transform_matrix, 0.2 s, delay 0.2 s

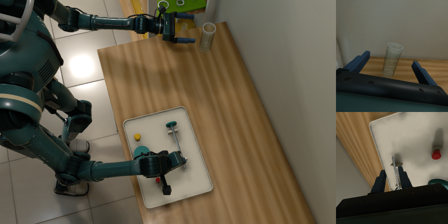R 553 -273 88, 47 31 -83, -79 -26 -55, 32. L 623 292 124, 100 -1 -9, -1 -100 0, 110. Base. Camera 453 -699 1404, 5 43 -90, 100 -2 4
right matrix: 0.388 -0.793 0.470 0.553 -0.913 -0.263 0.310 -0.273 -0.122 -0.550 -0.826 0.088; gripper: 0.032
left matrix: 0.088 -0.006 0.996 0.623 -0.002 -1.000 -0.006 0.292 0.996 -0.002 -0.088 0.124; gripper: 0.110
base: 0.000 0.000 0.000

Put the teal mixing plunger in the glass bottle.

right matrix: 0.358 -0.819 0.448 0.558 -0.921 -0.231 0.314 -0.271 -0.153 -0.525 -0.837 0.082
left matrix: 0.088 -0.007 0.996 0.623 -0.002 -1.000 -0.006 0.292 0.996 -0.002 -0.088 0.124
